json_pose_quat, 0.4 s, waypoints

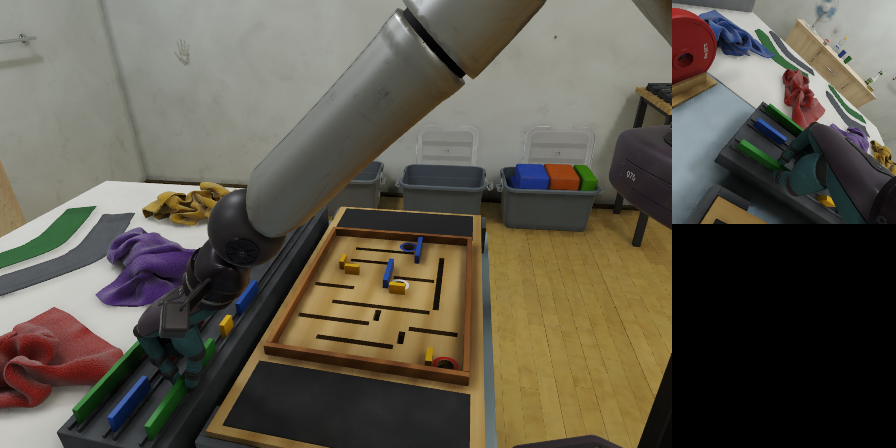R 725 19 73, 0 0 -100, 93 -36 0, 0, tips 15 36 125, 17 55 126, 7 44 68, -10 41 61, -21 40 55. Base. Camera 561 451 481, -7 -89 -45, -99 11 -6
{"arm": {"position": [0.725, 0.019, 0.073], "rotation": [0.000, -0.825, -0.565, 0.001], "gripper": 0.000, "thumb": [0.015, 0.036, 0.125], "index": [0.017, 0.055, 0.126], "middle": [0.007, 0.044, 0.068], "ring": [-0.010, 0.041, 0.061], "little": [-0.021, 0.040, 0.055]}, "base": [0.000, 0.000, 0.000]}

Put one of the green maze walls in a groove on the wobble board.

{"arm": {"position": [0.720, 0.017, 0.091], "rotation": [0.002, -0.825, -0.565, 0.001], "thumb": [0.016, 0.043, 0.122], "index": [0.018, 0.047, 0.124], "ring": [-0.010, 0.041, 0.060]}}
